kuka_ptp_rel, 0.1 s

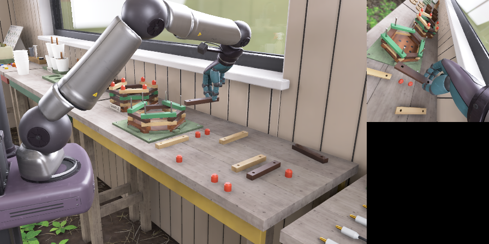R joints 17 44 45 67 6 71 -78, 582 180 137, -1 -2 -100, -6 100 -2, 15, tips 14 35 125, 22 65 125, 3 65 125, -10 40 66, -22 39 60. Torso joints 516. Base. Camera 91 -819 422, 34 88 -32, 93 -36 -1

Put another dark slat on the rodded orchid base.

PTP_REL {A1 -1.90, A2 -1.39, A3 -0.15, A4 1.42, A5 0.18, A6 -2.28, A7 3.11}
GRIP(0.3)
